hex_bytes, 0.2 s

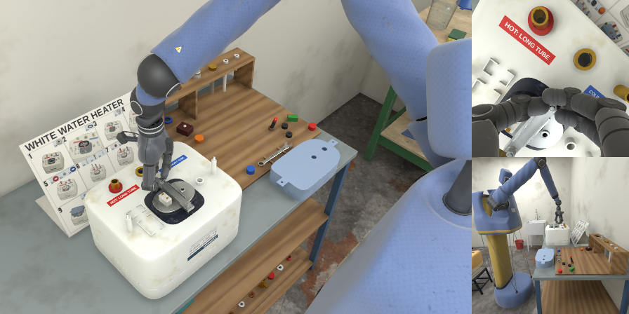R -149 877 796, 2 100 1, 15 -1 99, 0, tips 0 -12 158, 15 -1 156, -15 17 161. Base. Camera 1113, 5 70 71, 100 -7 0

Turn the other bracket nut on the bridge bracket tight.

8048158018078039B9FFF800800800800800800800800800800800800
